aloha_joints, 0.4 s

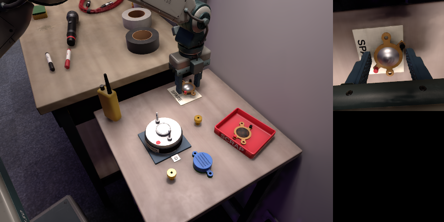R joints 0 54 -2 72 2 55 100, 695 -6 26, -1 1 -100, 98 -21 -1, 55. Torso joints 360. Base. Camera 281 -396 511, 44 53 -73, 75 -66 -2
[-0.003, 0.940, -0.027, 1.250, 0.035, 0.957, 1.752, 0.50, 0.360, 0.000, 0.000, 0.000]

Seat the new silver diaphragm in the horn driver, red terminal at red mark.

[-0.003, 0.939, -0.027, 1.249, 0.035, 0.959, 1.752, 0.42, 0.360, 0.000, 0.000, 0.000]
